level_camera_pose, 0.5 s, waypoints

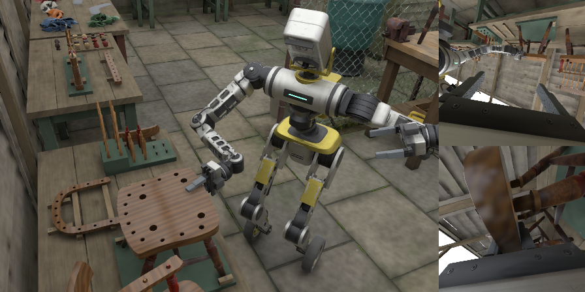R -72 812 862, -73 8 -67, 8 100 3, 28. L 500 616 888, -92 34 18, -19 0 -98, 110. Base. Camera 1089, 2 58 81, 100 -3 0
R482703466427508433508600503028 L625654472408534518481500402110 B500500500

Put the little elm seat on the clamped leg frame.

R483709466426506433507600502000
